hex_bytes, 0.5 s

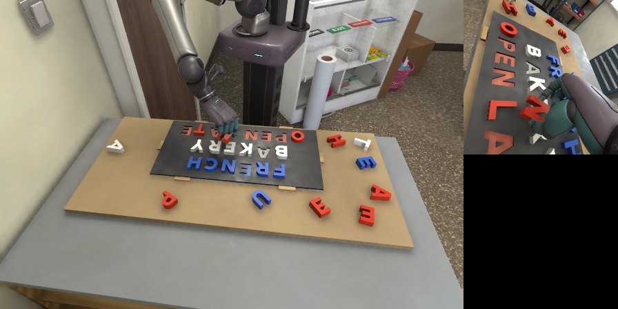R -28 604 696, 0 100 0, 81 0 -59, 23, tips 15 20 124, 15 71 125, 7 45 62, -10 43 56, -22 42 51. Base. Camera 682, -1 71 70, 100 2 0

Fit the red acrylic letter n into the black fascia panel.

AA09A28157FE7EF43CEBA800800800800800800800800800800800800800800800800800800
